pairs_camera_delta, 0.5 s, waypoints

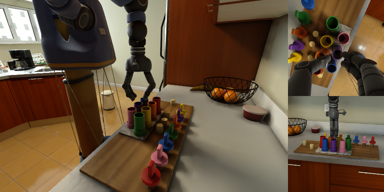R -21 -3 603, 2 93 36, -99 -4 15, 31, tips 0 -27 177, 15 27 179, -15 26 178. Base. Camera 365, -2 -93 -37

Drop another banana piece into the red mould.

position x=+136 y=-35 z=+116 rotation rx=+0.3 ry=+13.6 rz=+5.0 grip=+1 thumb thumb_x=+0 thumb_y=-1 thumb_z=+0 index index_x=+0 index_y=+0 index_z=-1 middle middle_x=+0 middle_y=+0 middle_z=+0
